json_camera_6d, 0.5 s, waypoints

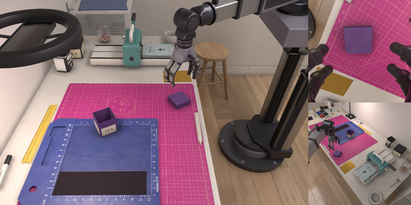R 113 -102 1053, 0 76 65, -86 33 -38, 88, tips 18 -52 146, 18 52 147, -18 52 147, -18 -52 147. Camera 754, 0 -76 -65
{"arm": {"position": [0.113, -0.102, 1.053], "rotation": [0.503, 0.564, -0.655, -0.864, 0.326, -0.383], "gripper": 0.088, "thumb": [0.018, -0.052, 0.146], "index": [0.018, 0.052, 0.147], "middle": [-0.018, 0.052, 0.147], "ring": [-0.018, -0.052, 0.147]}}

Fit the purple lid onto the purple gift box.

{"arm": {"position": [0.113, -0.031, 1.114], "rotation": [0.503, 0.564, -0.655, -0.864, 0.326, -0.383], "gripper": 0.088, "thumb": [0.018, -0.052, 0.146], "index": [0.018, 0.052, 0.147], "middle": [-0.018, 0.052, 0.147], "ring": [-0.018, -0.052, 0.147]}}
